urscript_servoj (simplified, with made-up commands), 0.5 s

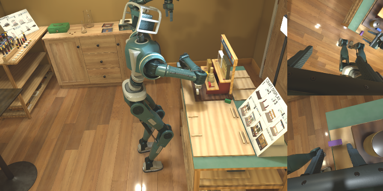R joints 75 22 -92 115 -115 60 19, 363 74 896, 12 49 -87, 97 -23 0, 58. L joints -2 133 32 96 138 -106 27, 332 334 1273, 0 0 -100, 0 -100 0, 110. Torso joints 390. Base. Camera -252 -1645 2014, 12 80 -59, 97 -21 -9
right: servoj([1.3036, 0.3871, -1.6022, 1.9994, -2.0106, 1.0549, 0.3232])
right: rq_move(120)
left: servoj([-0.0283, 2.3142, 0.5498, 1.6814, 2.4077, -1.8576, 0.4687])
left: rq_move(0)
set_torso([0.390])
set_base([0.000, 0.000, 0.0000])

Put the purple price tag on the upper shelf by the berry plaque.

right: servoj([1.2320, 0.3097, -1.6457, 1.8809, -2.0852, 1.0023, 0.3043])
set_base([0.000, 0.000, -0.0004])
